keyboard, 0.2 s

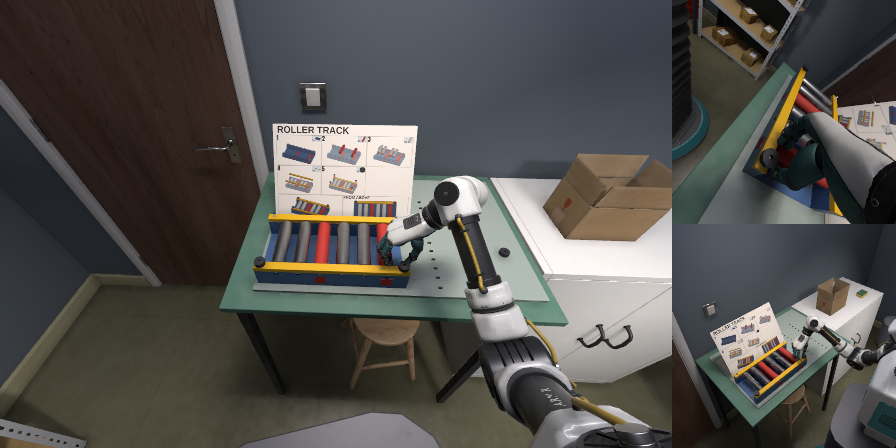R 153 556 430, 0 100 0, -100 0 4, 32, tips 15 23 125, 23 70 125, 6 70 125, -10 40 66, -21 39 60. Base. Camera 653, 0 71 71, 100 0 0

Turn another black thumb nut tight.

> d2 s30 index -1 1 0
